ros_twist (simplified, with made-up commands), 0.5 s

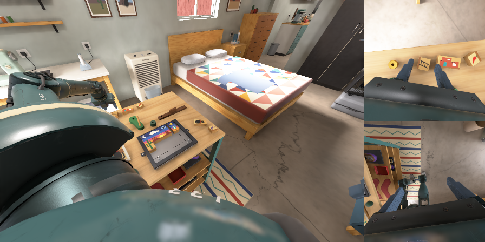R 356 -216 319, 0 0 -100, 0 -100 0, 110. L 286 819 80, 23 34 -91, 83 -56 0, 54. Base. Head 39 44. Camera 93 52 570, 56 46 -69, 64 -77 0

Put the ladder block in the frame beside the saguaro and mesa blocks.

right_twist: {linear: {x: 0.000, y: 0.000, z: 0.000}, angular: {x: 0.00, y: 0.00, z: 0.00}}
right_gripper: {position: 0.110}
left_twist: {linear: {x: 0.002, y: -0.006, z: -0.090}, angular: {x: 0.00, y: -0.01, z: 0.01}}
left_gripper: {position: 0.054}
cmd_vel: {linear: {x: 0.000, y: 0.000}, angular: {z: 0.000}}
head: {pan: 0.00, tilt: 0.00}
